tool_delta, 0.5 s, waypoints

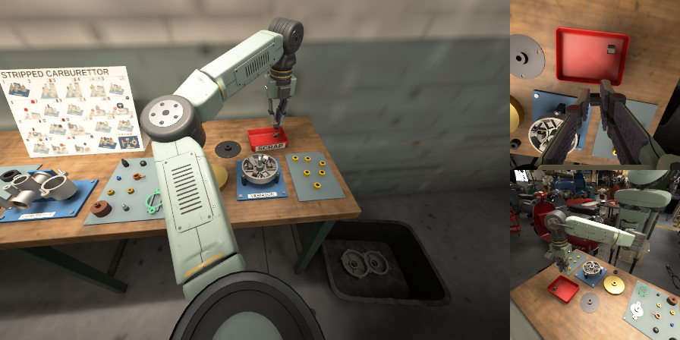R 72 349 580, -2 100 6, 96 0 28, 14. Base. Head -5 46. Camera 483, 0 72 69, 100 0 0

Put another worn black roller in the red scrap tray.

R532516559500494511496 B500500500
